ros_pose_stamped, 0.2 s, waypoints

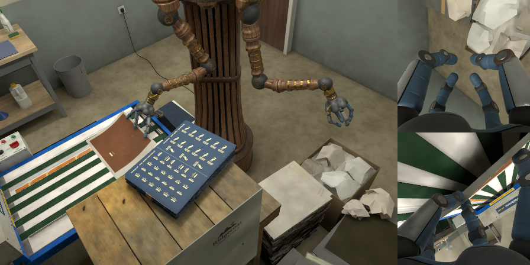R 486 -464 903, 52 -51 -68, 48 -48 73, 0, tips 0 -14 183, 116 0 176, 0 4 181, -116 0 176. L 386 830 887, 26 50 -82, 36 -84 -40, 42, tips 0 31 179, 30 0 179, 0 -30 179, -32 0 179. Camera 1834 262 2322, -67 -16 -73, -13 99 -10
right_pose: {position: {x: 0.4862, y: -0.4635, z: 0.9033}, orientation: {x: 0.845, y: 0.355, z: 0.156, w: 0.368}}
right_gripper: {position: 0.0000}
right_thumb: {thumb_x: 0.0000, thumb_y: -0.0136, thumb_z: 0.1826}
right_index: {index_x: 0.1161, index_y: 0.0001, index_z: 0.1765}
right_middle: {middle_x: -0.0004, middle_y: 0.0042, middle_z: 0.1811}
right_ring: {ring_x: -0.1162, ring_y: 0.0000, ring_z: 0.1764}
left_pose: {position: {x: 0.3862, y: 0.8296, z: 0.8866}, orientation: {x: -0.944, y: -0.146, z: -0.177, w: 0.238}}
left_gripper: {position: 0.0419}
left_thumb: {thumb_x: 0.0000, thumb_y: 0.0310, thumb_z: 0.1789}
left_index: {index_x: 0.0304, index_y: 0.0000, index_z: 0.1792}
left_middle: {middle_x: 0.0000, middle_y: -0.0304, middle_z: 0.1792}
left_ring: {ring_x: -0.0316, ring_y: 0.0001, ring_z: 0.1793}

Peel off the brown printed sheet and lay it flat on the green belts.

right_pose: {position: {x: 0.4767, y: -0.4551, z: 0.8729}, orientation: {x: 0.850, y: 0.357, z: 0.151, w: 0.356}}
right_gripper: {position: 0.0004}
right_thumb: {thumb_x: 0.0000, thumb_y: 0.0069, thumb_z: 0.1711}
right_index: {index_x: 0.1161, index_y: 0.0000, index_z: 0.1764}
right_middle: {middle_x: 0.0002, middle_y: -0.0183, middle_z: 0.1678}
right_ring: {ring_x: -0.1162, ring_y: 0.0000, ring_z: 0.1763}
left_pose: {position: {x: 0.3864, y: 0.8294, z: 0.8867}, orientation: {x: -0.944, y: -0.146, z: -0.177, w: 0.238}}
left_gripper: {position: 0.0421}
left_thumb: {thumb_x: 0.0000, thumb_y: 0.0311, thumb_z: 0.1787}
left_index: {index_x: 0.0301, index_y: 0.0000, index_z: 0.1792}
left_middle: {middle_x: 0.0000, middle_y: -0.0300, middle_z: 0.1792}
left_ring: {ring_x: -0.0313, ring_y: 0.0000, ring_z: 0.1792}
